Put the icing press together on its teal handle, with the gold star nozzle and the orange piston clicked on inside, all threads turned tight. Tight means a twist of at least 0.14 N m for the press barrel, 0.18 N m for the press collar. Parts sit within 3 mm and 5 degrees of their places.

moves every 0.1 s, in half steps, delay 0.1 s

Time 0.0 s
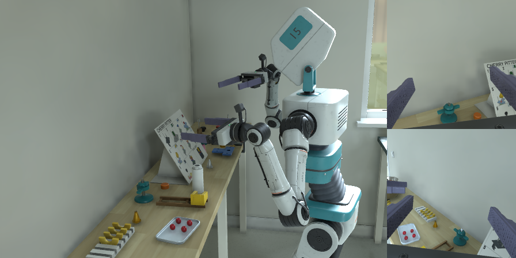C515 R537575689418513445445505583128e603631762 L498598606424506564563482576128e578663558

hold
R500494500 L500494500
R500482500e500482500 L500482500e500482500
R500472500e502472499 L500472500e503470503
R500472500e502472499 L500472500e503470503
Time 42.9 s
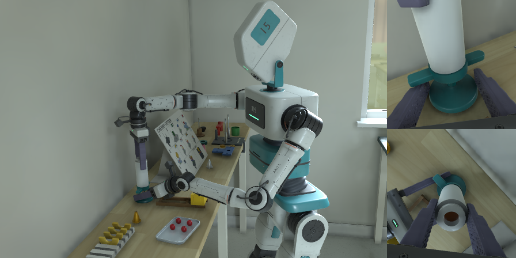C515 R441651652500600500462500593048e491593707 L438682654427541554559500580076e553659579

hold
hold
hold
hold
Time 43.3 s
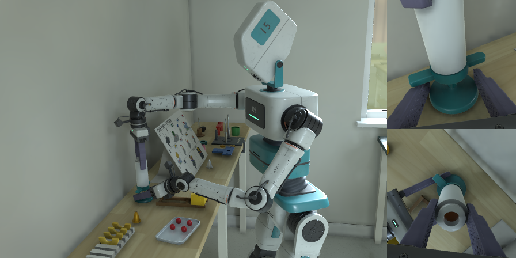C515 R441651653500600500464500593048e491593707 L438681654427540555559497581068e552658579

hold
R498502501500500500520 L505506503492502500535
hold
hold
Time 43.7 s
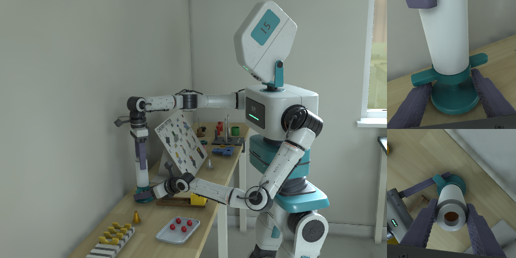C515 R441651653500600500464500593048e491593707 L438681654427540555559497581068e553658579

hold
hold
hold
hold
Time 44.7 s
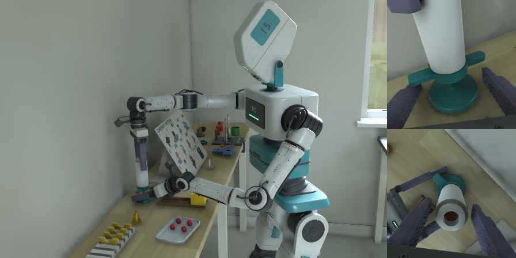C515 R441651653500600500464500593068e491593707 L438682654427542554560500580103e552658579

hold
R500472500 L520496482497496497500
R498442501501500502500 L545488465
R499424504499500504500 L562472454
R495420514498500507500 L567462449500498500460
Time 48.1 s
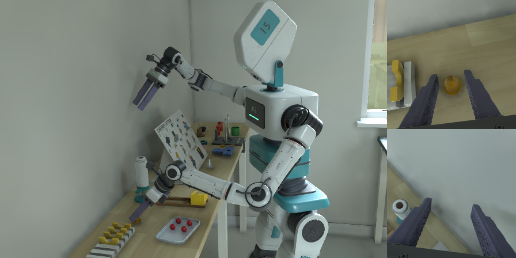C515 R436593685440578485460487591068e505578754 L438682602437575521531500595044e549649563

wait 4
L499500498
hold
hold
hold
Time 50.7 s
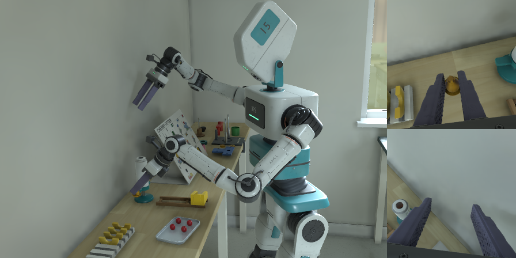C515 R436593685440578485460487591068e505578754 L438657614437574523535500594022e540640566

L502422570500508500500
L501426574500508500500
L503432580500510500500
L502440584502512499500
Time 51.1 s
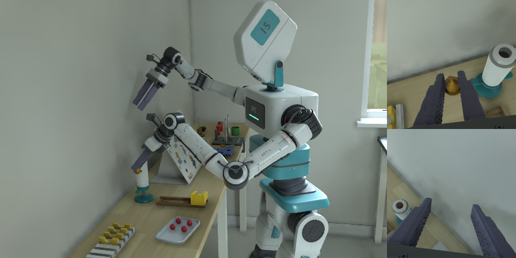C515 R436593685440578485460487591068e505578754 L438640629439574526539500592022e530631574

L502456586502512501500
L502474584501512502500
L500500564501510502500
L499516542500508500500
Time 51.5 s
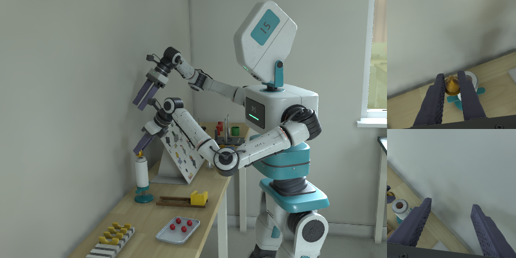C515 R436593685440578485460487591068e505578754 L439630648441574532548500588022e524623585

L498516517
hold
L502502499
hold
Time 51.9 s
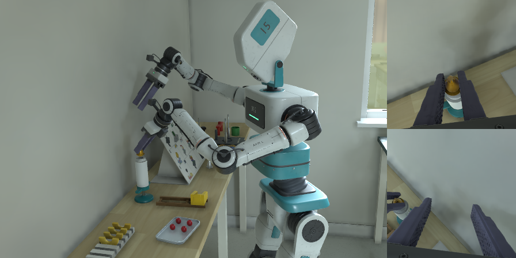C515 R436593685440578485460487591068e505578754 L439632653442574534551500586022e524623587

L500502500
L499506502e502508508
L499512504
L501514504
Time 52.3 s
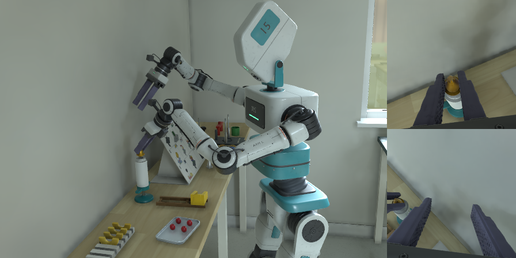C515 R436593685440578485460487591068e505578754 L439633653442574534551500586022e524624588

L500512500
L499510498
L500508500
L500506500
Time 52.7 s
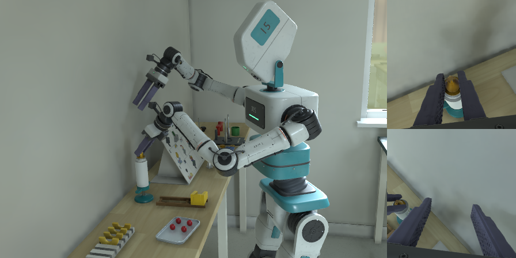C515 R436593685440578485460487591068e505578754 L439636654442574534551500586022e525626588

L500504500
L500504500
hold
R500502500
hold
L500504500500500500522
hold
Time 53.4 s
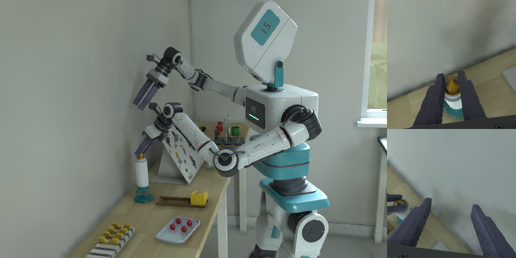C515 R437593685440578485460487591068e505578754 L439636654442574534551500586022e525627588

hold
hold
hold
hold
R509500525499500498514 L509476495
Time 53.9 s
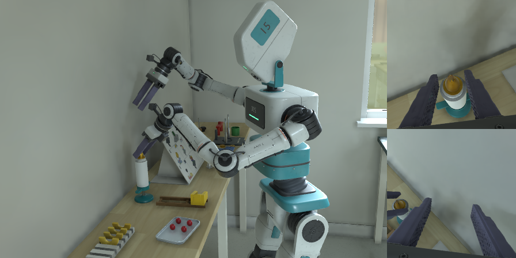C515 R436593685440578485460487591068e505578754 L439637654442574534550500586044e525627588

R517500556 L520456489
R528498582501500496500 L524450488
R533502595502500491500 L521462486500500500540
R535504600504500491500 L522494482503502503540
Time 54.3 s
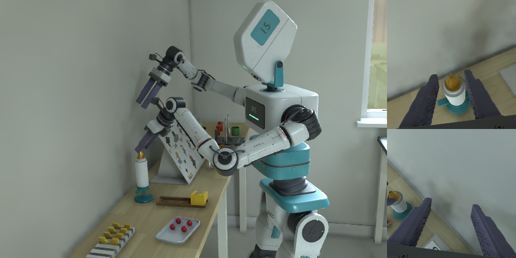C515 R439593693440579485460488591068e510580762 L442631652442574534551500586044e524624586

R535506602504500491500 L523530477506502507540
R537508600502500491500 L526562474507504511540
R537510600502500491500 L528580474508504514540e564590454
R537514600504500491500 L525590479510504516540e578594459
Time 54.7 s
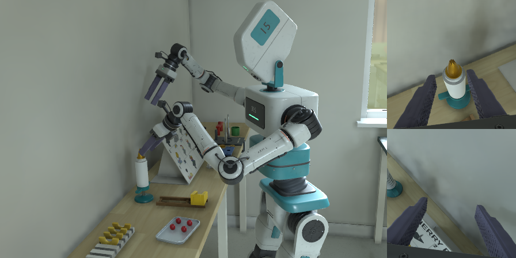C515 R448594718446583486459489591082e521584774 L447634647439569538552500585063e530633578

R537514600504502491500 L521592484513504517500e585584463
R539516599503502489500 L515594488511506518500e589572468
R539518599503500489500 L513594493511506518500e587562477
R538522597504500491500 L506592500511504520500e581554485
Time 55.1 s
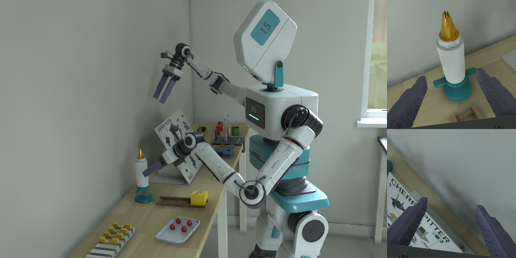C515 R456597740452587488459490591082e533588782 L452654644432558545555499583084e548652570

R540526597503500489500 L502588506511504520500
R540528597503500489500 L498572507510502516500
R540530595503500489500 L494552508507502511500
R542534594503502489500 L495526505503502505500
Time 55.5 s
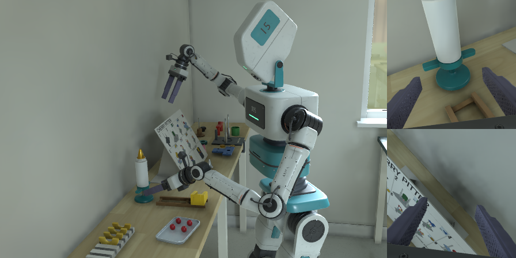C515 R464602759458590489458492590082e545593787 L453672644427545551557500582103e563661568

R541536593504502491500 L499508502501500502500
R541540593506500490500
R541544593505500488500
R542550588503500489500
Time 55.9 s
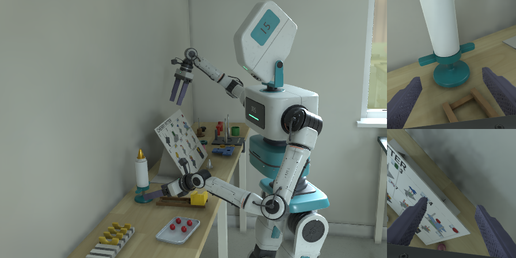C515 R473609779465593491457493590082e555596790 L452677645426541553558500582103e565662569

R542554586503500489500e530514504 Le501500502
R542556586505500488500
R541558584505500488500 L500500500
R545562583505502486500
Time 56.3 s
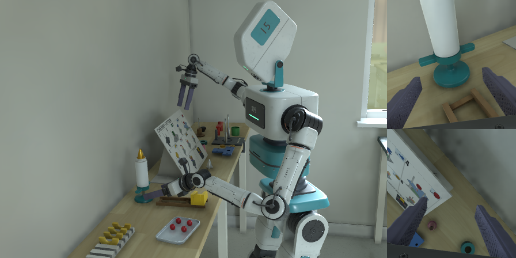C515 R483620799473596493456495590082e562598791 L452676645426541552558501582103e565662569

R544564579503502489500
R541570578503500489500
R541574576505500488500
R542576572505500488500e506508498
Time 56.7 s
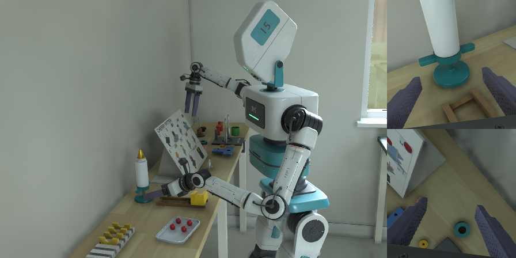C515 R492635817482598495456497590082e567598791 L452676645426541552558500582103e565662569

R541578568505500488500
R537582563503500489500
R536586559503500489500
R534590551504500491500
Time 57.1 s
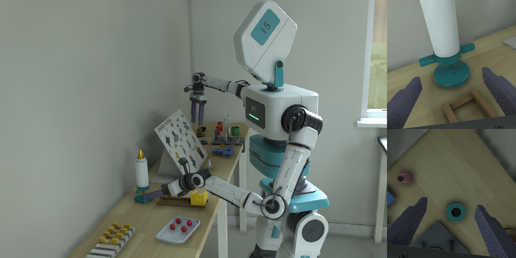C515 R502654834493600497456499590082e566599791 L452676645426541552558500582103e565662569

R530590544504500493500
R520576530505500495500
R512558515
R503530505
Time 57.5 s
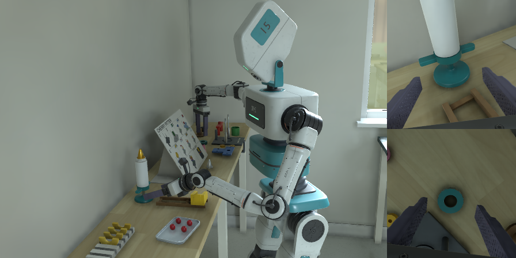C515 R509673844499600500456500590082e563599791 L452676645426541552558500582103e565662569

R501508502500500500500
hold
hold
hold
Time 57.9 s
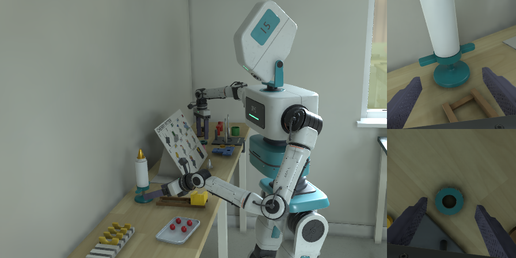C515 R509677844499600500455500590082e561599791 L452676645426541552558500582103e565662569

hold
hold
R500498500
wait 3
R501512496499500498489
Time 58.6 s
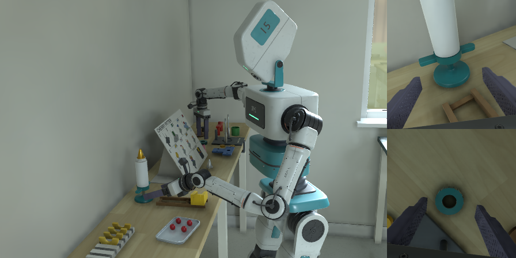C515 R509677844499600500456500590082e562599791 L452676645426541552558500582103e565662569

R502524491
R500532492e498510501
R499536498
R498530501
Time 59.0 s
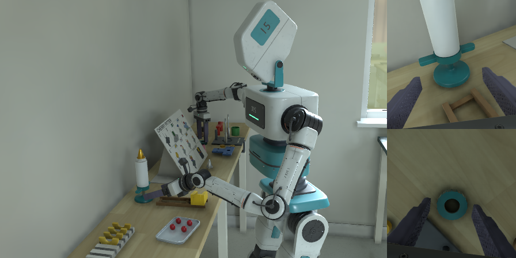C515 R510682843500600500456500590071e561600791 L452677645426541552558500582103e565662569

R500522500
hold
R500502500
hold
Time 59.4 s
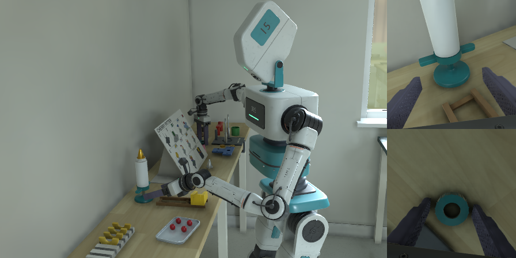C515 R510687843500600500456500590071e560601791 L452676645426541552558500582103e565662569

hold
R500500500500502500465
hold
hold
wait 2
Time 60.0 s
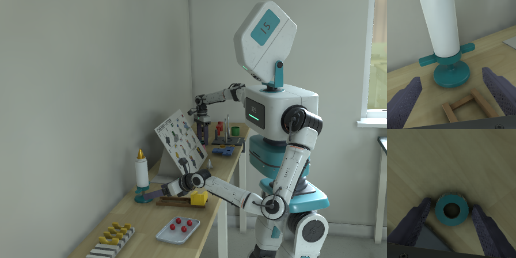C515 R510687843500600500456500590071e560600791 L452676645426541552558500582103e565662569

hold
hold
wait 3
R500474494500496500500
R504446482500492500500
